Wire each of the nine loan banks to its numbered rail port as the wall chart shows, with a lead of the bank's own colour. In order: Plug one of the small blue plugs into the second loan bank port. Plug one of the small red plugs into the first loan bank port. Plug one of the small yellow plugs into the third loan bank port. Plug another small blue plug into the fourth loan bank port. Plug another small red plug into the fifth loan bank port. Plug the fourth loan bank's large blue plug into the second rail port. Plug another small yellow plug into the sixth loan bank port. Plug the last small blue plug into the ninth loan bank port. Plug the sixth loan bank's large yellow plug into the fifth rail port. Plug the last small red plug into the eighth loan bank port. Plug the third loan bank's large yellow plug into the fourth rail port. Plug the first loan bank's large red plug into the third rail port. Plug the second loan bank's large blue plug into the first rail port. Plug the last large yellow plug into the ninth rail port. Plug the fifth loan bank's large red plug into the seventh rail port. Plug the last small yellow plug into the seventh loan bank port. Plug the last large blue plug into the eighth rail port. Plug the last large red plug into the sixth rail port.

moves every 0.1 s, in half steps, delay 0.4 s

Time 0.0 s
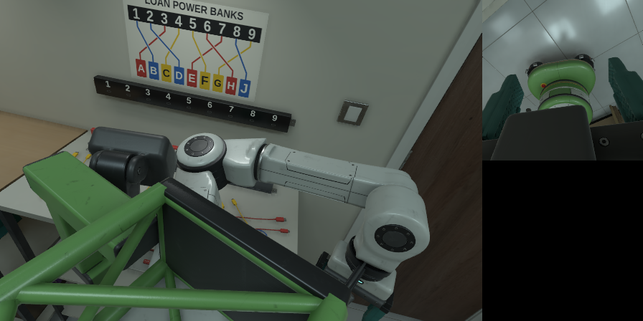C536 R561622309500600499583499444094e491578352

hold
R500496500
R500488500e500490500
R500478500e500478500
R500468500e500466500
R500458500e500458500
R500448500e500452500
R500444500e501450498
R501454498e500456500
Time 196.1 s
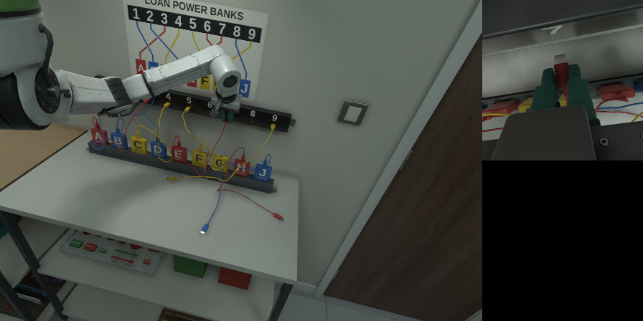C536 R501615470509588546598500481015e418582421

R507500519
R507498519
R503498516
R502498513
R502498513
R503500516
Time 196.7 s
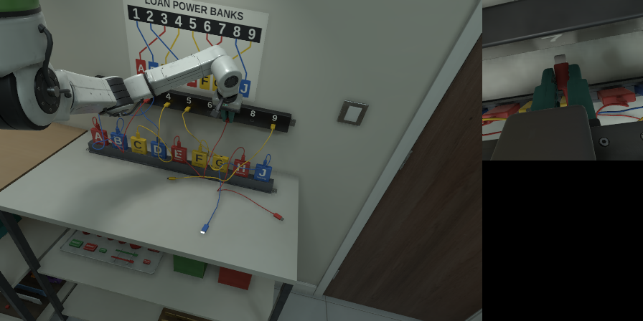C536 R502615472509588547598500480015e419581422

R504500520
R504500522
R504500522504500499500
R503500518
R503500518
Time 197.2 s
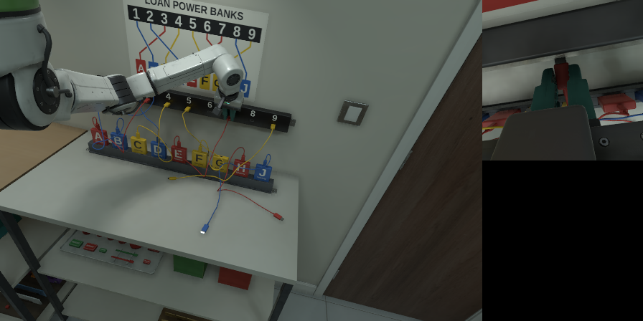C536 R503615476509588546598501481015e421580422

hold
hold
R501500509
R500500500505500497512
hold
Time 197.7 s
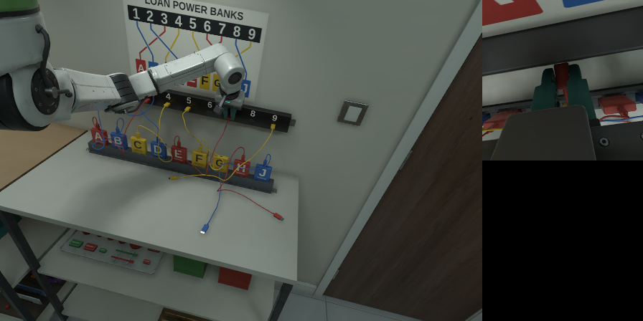C536 R503615477508589545598501481015e423579422

R500500500
hold
hold
hold
hold
hold
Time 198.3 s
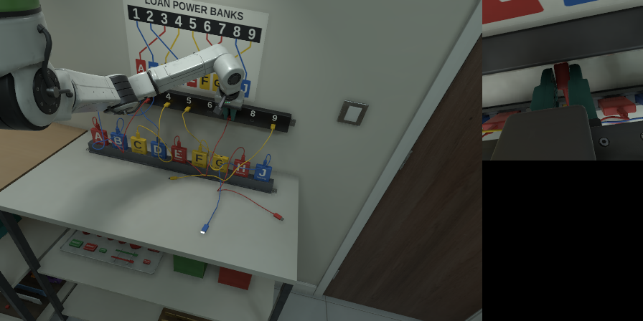C536 R503615477508588547598501481021e422580422

R497476484500500500497e492486506
R490456465500498500500
R474454435495484494500
R464468409492466487500e471518491
R455484396488454484500e463510492
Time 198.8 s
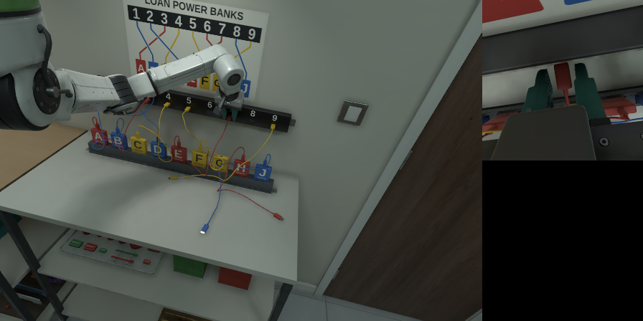C536 R503615477509588547598500481027e422580422

R452502393488450484500e459498496
R448518398486446483500e453494496
R445530403486444483500e451494495
R444542413486442483500e448496492
R442552419488440484500e449498488
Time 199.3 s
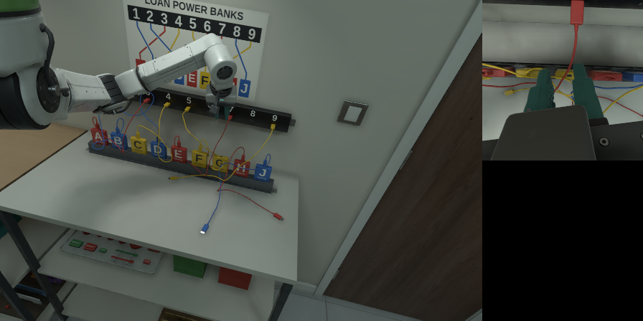C536 R495606456506590544599491506024e415580422

R441560427488438486500e450500486
R441566435490438486500e453520477
R440574445490438486500e455552456
R441580454491438489500e454572441
R441586469492438491500e454574433
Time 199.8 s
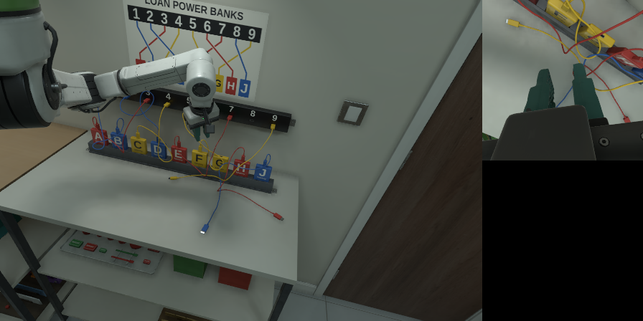C536 R480616433499593536581480555024e401580420

R442590490494440492500e457568430
R450588524496442492500e469556440
R462584555495444494500e487544456
R476578576497450495500e509532478
R487570586499456496500e525522493
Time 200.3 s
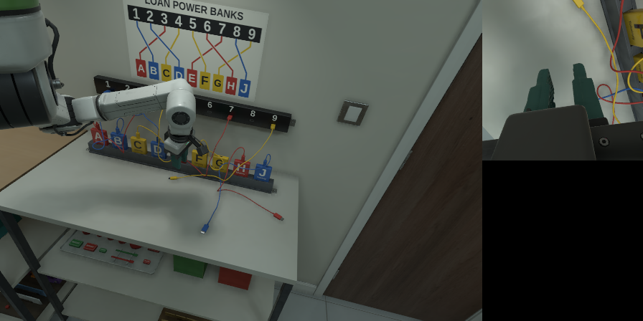C536 R464637422492596525536479591024e388593408

R500554580499474497500e531510508
R505538563501490498500e527502513
R506518535
R505504512
hold
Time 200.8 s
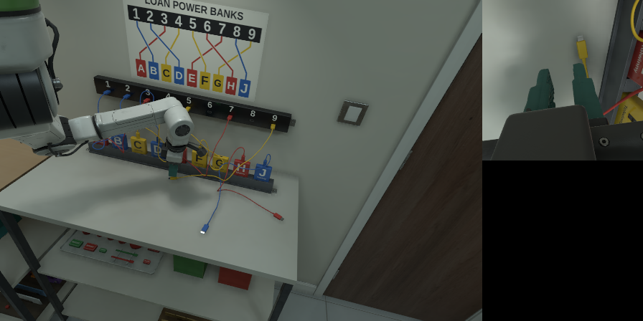C536 R457658439486598517490481598024e386604398

R502498501500500500500
hold
hold
R497522503498502493500
R493544508497504489500
R491552508497504491500
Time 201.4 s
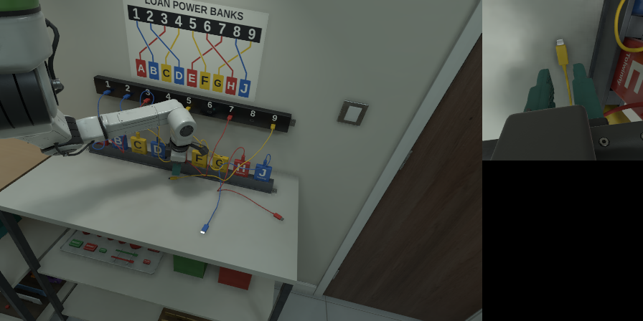C536 R458662445487598517488481598024e390604400

R496544507498504493500e498510487
R498528506
hold
hold
R501498498500500500476
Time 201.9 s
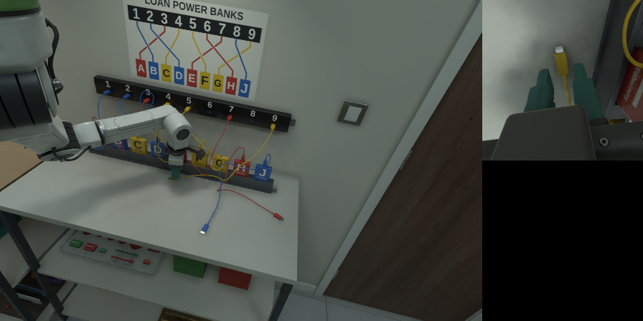C536 R457669446492599515489484598024e389607396

hold
hold
hold
hold
hold
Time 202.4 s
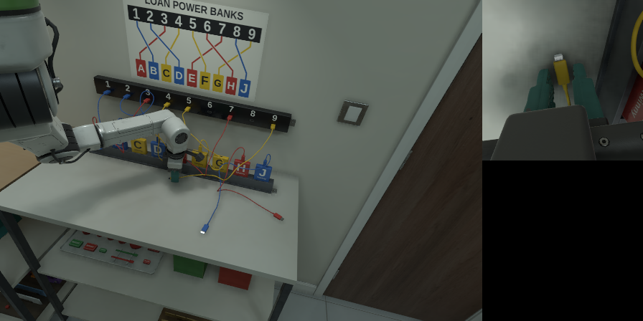C536 R457673447494599515490485598024e389607396

hold
hold
Re505512491
Re514530475
Re522542463
Re530546459
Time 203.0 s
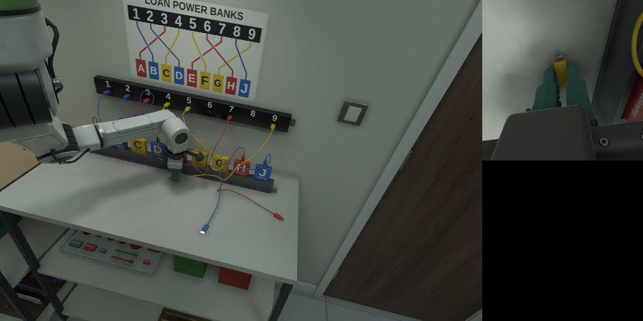C536 R457673447494599515490485598012e389607396

Re532544458
Re536540459
Re538536460
R500500500e539534462
R499486491e527526467
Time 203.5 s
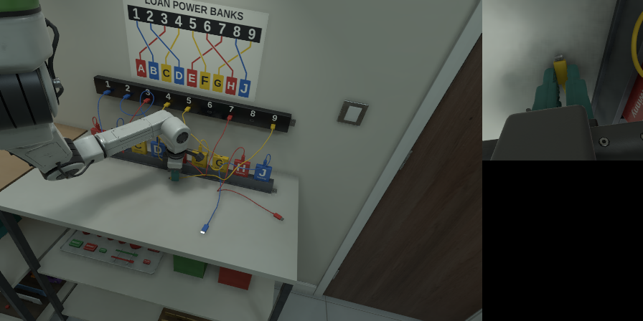C536 R457673447494599515490485598012e393615389

R495466475e507516473
R491442468499506489500e486510470
R496422467495516469500e475510465
R508414473495520450500e480512462
R531420476498522441500e496516461
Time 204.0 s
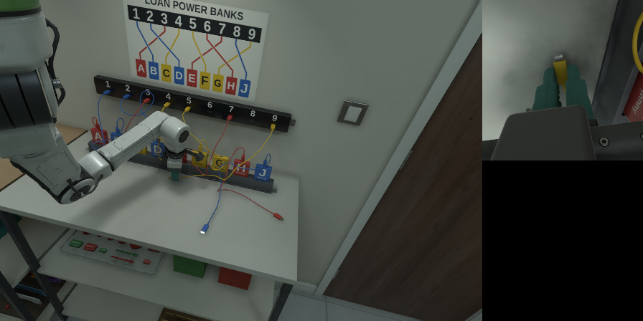C536 R456671446494599515490485598012e402624378

R548434480502520434500e516522450
R556446482505514430500
R558456483510506430500
R557462485514496429500
R555466486517488434500
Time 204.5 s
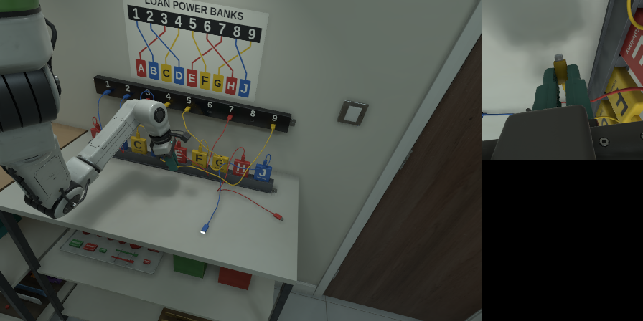C536 R459651438532594511500488599012e398628369

R550470488517482440500e648512404
R547474490517474445500e643494407
R550478487517464447500e638480397
R555478486516456450500e641460392
R557478491514448454500e646438395
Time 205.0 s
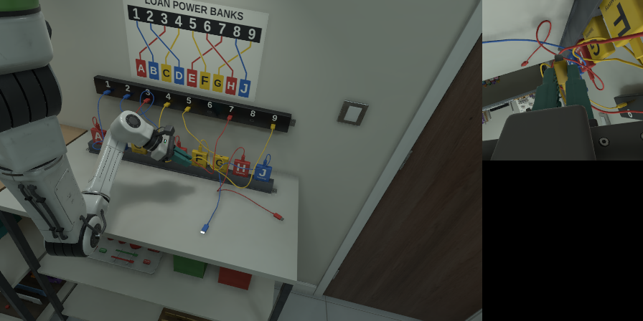C536 R474640434580556521489480597012e419636347

R558476497510442461500e648416404
R561478505503436470500e644398417
R560480521496434478500e635386444
R551484545490434484500e616392478
R537490568484434491500e580424504
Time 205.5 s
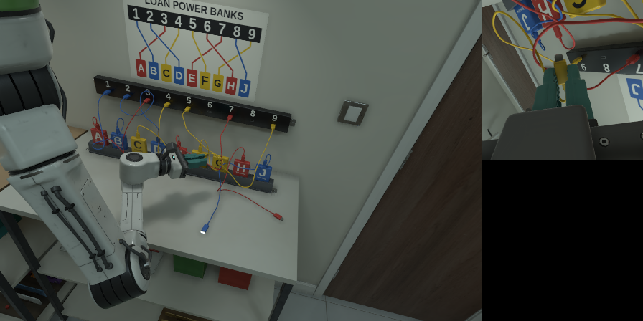C536 R487634431581512558445482581012e456628320

R522500584478438495500e550458526
R509512585477450499500e529486547
R502520574485472500500e510508556
R498522554
R498512527
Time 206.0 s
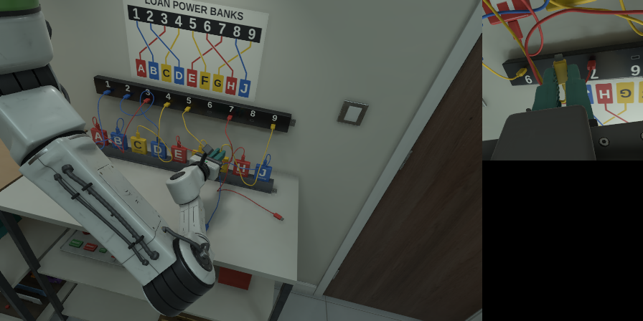C536 R500631441536509593407498537012e487603308

R499502508
hold
hold
R498508499507500498500e506496506
R494518498513500498500e514488515
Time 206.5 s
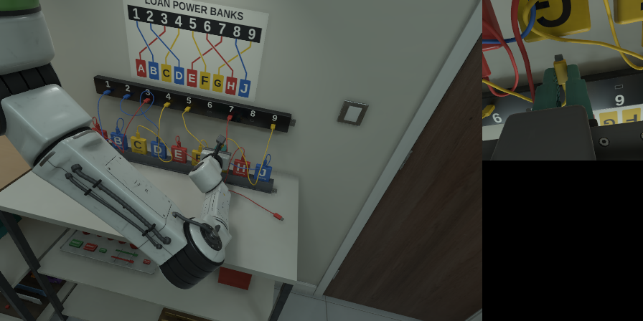C536 R500635455519518597402500520012e490604319

R494520500511498497500e514488517
R496516501e507494513
R500512500500500500500e502500507
R500510500e503500505
R500514500
